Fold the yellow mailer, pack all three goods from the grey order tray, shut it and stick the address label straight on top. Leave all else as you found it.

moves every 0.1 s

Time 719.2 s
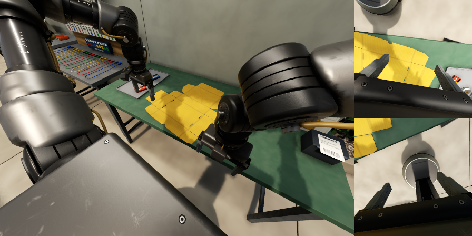C547 R531593290500600500578500438110e584498267 L459592376500600500422500562110e412497342 E539547

hold
R500499500 L500499500
R500496500e500496500 L500495500e500496500
R500490500e500490500 L500490500e500490500
R500485500e500485500 L500485500e500485500
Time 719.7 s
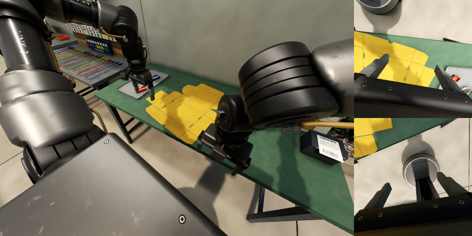C547 R531593290500600500578500438110e584499267 L459591376500600500422500562110e412497342 E539547

R500481499e500481500 L500481499e500481500
R500477499e500478499 L500477499e500478500
R500473500e500474498 L500472500e500474498
R500471500e500473498 L500471500e500474498
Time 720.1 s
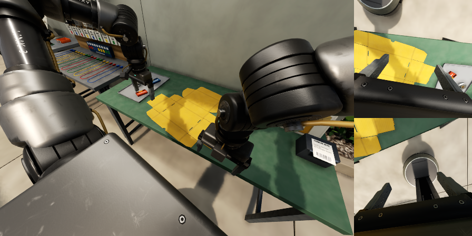C547 R531592290500600500578500438110e584498267 L458590376500600500422500562110e412497341 E539547

R500474500e500475499 L500474500e500475499
R500476500e500477500 L501477500e500476500
R500478500e500478500 L500478500e501477500
R500479500e500478500 L500478500e500478500
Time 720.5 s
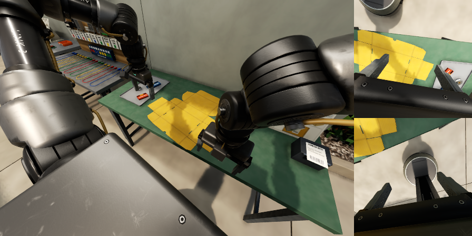C547 R531591290500600500578500438110e584497267 L459590376500600500422500562110e412496341 E539547

R500477500e500477500 L500477500e500478500
R500477500e500477500 L500477500e500478501
R500476500e500476500 L500476500e500476500
R501478500e500477501 L500477500e500477500
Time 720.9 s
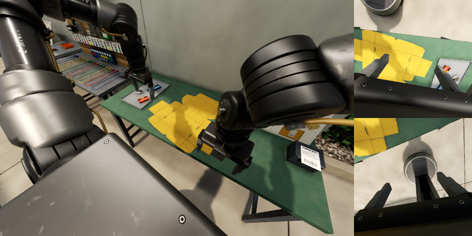C547 R531591290500600500578500438110e584498267 L458590376500600500422500562110e412497341 E539547

R500478500e500478501 L500478500e500477501
R500476499e500477500 L500477500e500476500
R500476499e500477500 L500477500e500476500
R500475500e500475499 L500475500e500476500
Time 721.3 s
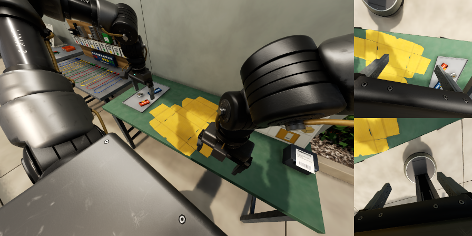C547 R531591290500600500578500438110e584498267 L458590376500600500422500562110e412497341 E539547

R500477500e500477500 L500476499e500477500
R500478500e500477500 L501477499e500477500
R500478500e500478500 L500478500e500477500
R500476500e500477500 L500476500e500477500
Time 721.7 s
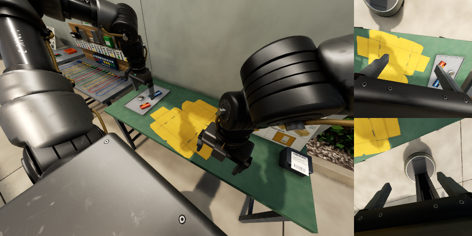C547 R531591290500600500578500438110e584498267 L458590376500600500422500562110e412497341 E539547

R500477500e500477501 L500477500e500477501
R500477500e500476501 L500477500e500476501
R500475500e500475500 L500475500e500475500
R500475500e500475499 L500475500e500475500
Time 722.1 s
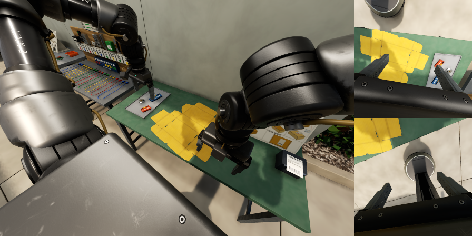C547 R531591290500600500578500438110e584498267 L458590376500600500422500562110e412497341 E539547

R500476500e500476500 L500475500e500476500
R500477499e500476500 L500477500e500476500
R500477499e500477500 L500477500e500477500
R500480500e500479501 L500480500e500478501
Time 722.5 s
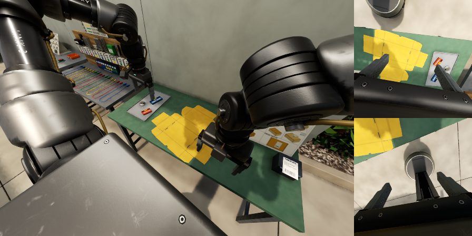C547 R531591290500600500578500438110e584498267 L458590376500600500422500562110e412497341 E539547

R500483500e500481503 L500483500e500480503
R500489500e500487503 L500489500e500486503
R500494500 L500494500
hold
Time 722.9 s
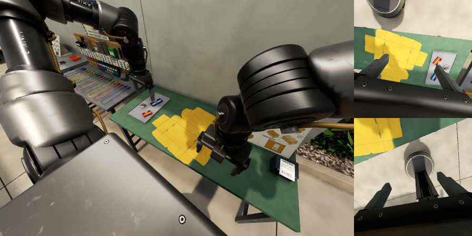C547 R531593290500600500578500438110e584498268 L458592376500600500422500562110e412497342 E539547

hold
hold
hold
E496501
E477505
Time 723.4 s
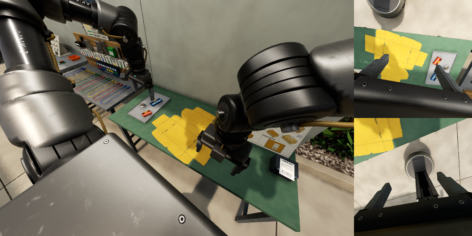C547 R531593291500600500579500438110e583498268 L457592375500600500421500562110e411497341 E538548

E445512
E411520
E388525
E382526
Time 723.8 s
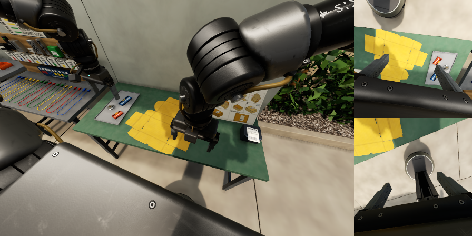C551 R508591299500600500595500469110e566497296 L410590353500600500405500531110e379495305 E518552

E397523
E428516
hold
hold
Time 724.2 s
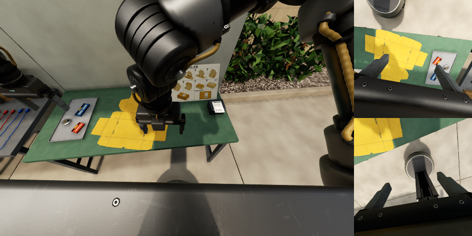C555 R488590299500600500600500499110e544495313 L378589322500600500400500501110e362494266 E501556

hold
hold
L501500500
hold
hold
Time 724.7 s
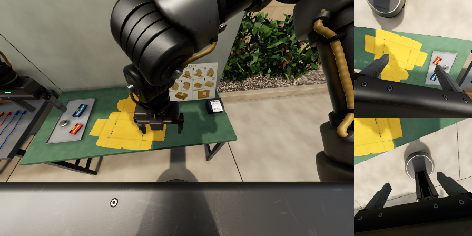C555 R487590299500600500600500500110e543495314 L377589320500600500400500500110e362494265 E500556

B499500503
B497500510
B495500519
B492500529
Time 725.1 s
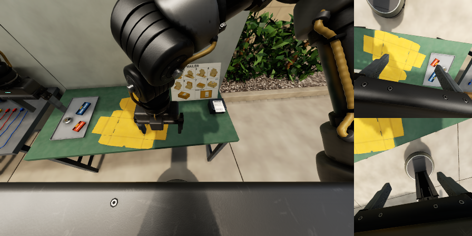C556 R487590299500600500600500500110e543495313 L377589320500600500400500500110e362494266 E500556

L498500497 B490500538
B487499548
B485499555
L499499498 B483499561
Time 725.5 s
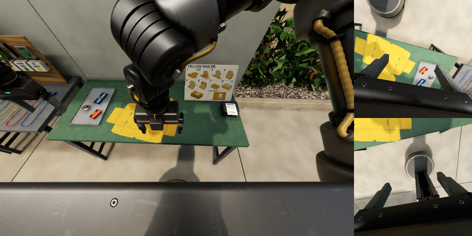C555 R487590299500600500600500500110e545495314 L377589320500600500400500500110e363494268 E500556

B482499566
R500500499 B480499574
B479498578
B478498582
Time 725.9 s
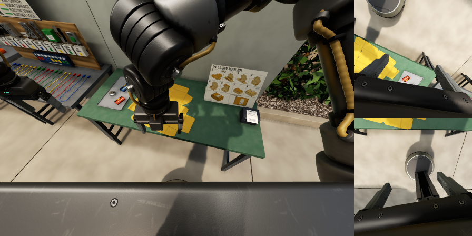C555 R487590299500600500600500500110e545495313 L377589320500600500400500500110e363494269 E500556

B477498584
B477498585
L501499499 B477498585
L501499499 B477498585
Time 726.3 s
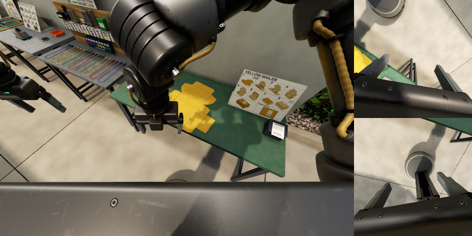C555 R487590299500600500600500500110e546495314 L377589320500600500400500500110e364494270 E500556

B476498585
B478498581
B479498577
B480498573
